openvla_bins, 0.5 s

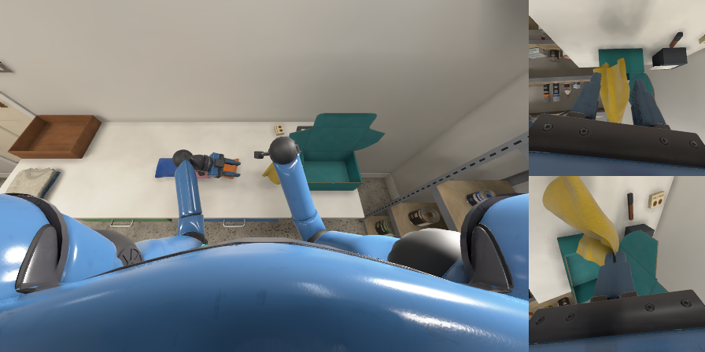R 88 -89 692, 17 -9 98, -28 -96 -4, 2. L -123 -30 791, 82 15 56, 0 -97 25, 43. Base. Head 0 63. Camera 872, 0 -46 -89

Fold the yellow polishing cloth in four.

127 121 123 125 125 70 14 128 131 132 119 142 124 108 128 128 128 128 128
